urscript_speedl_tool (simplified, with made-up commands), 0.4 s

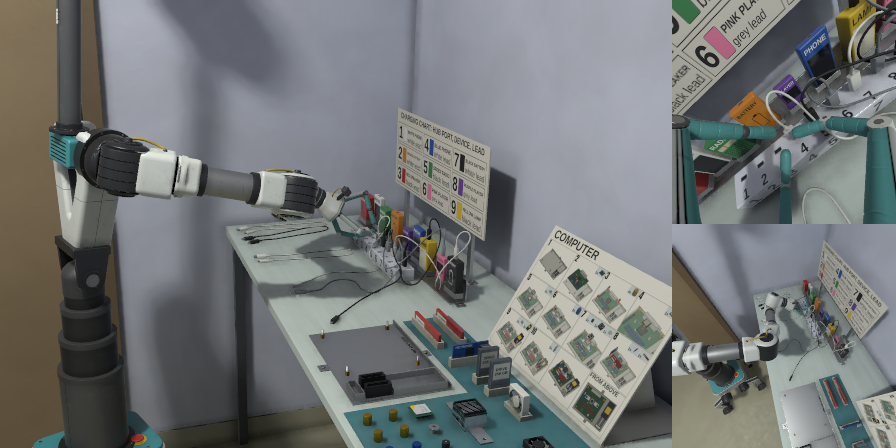R 132 732 2166, 83 53 19, -39 79 -47, 27, tips 0 -18 168, 16 9 168, -20 14 170. Base. Camera 796, 0 31 95, 100 -1 0

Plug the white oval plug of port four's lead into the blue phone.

speedl(in_tool([0.021, -0.027, -0.075, 0.01, -0.01, 0.00]), a=5)
rq_move(221)
set_thumb([0.000, 0.000, 0.000])
set_index([0.000, 0.000, 0.000])
set_middle([0.001, -0.004, -0.002])
set_base([0.000, 0.000, 0.000])
